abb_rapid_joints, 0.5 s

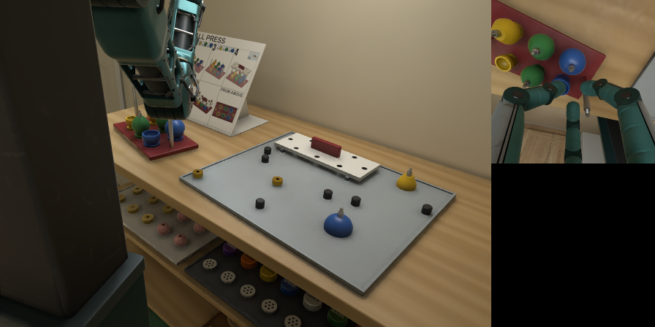R joints -16 39 96 25 -99 158, 554 196 166, -2 6 -100, -62 -78 -3, 24, tips 0 -20 153, 17 10 152, -18 10 153. Torso joints 701. Base. Camera -317 -308 468, 84 28 -47, 33 -94 3
MoveAbsJ [-16.3,39.4,95.7,25.0,-99.1,158.2], vmax, fine, tool0;
g_MoveTo 23.5;
Set_thumb [0.0,-20.0,152.7];
Set_index [17.0,9.8,152.5];
Set_middle [-17.7,10.2,152.9];
Set_torso [701.1];
Set_base [0.0,0.0,0.0];

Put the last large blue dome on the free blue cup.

MoveAbsJ [-3.8,30.7,113.4,22.8,-106.6,163.9], vmax, fine, tool0;
g_MoveTo 23.7;
Set_thumb [0.0,-19.9,152.7];
Set_index [17.2,10.1,152.3];
Set_middle [-17.7,10.6,152.9];
Set_base [-0.1,0.0,0.0];
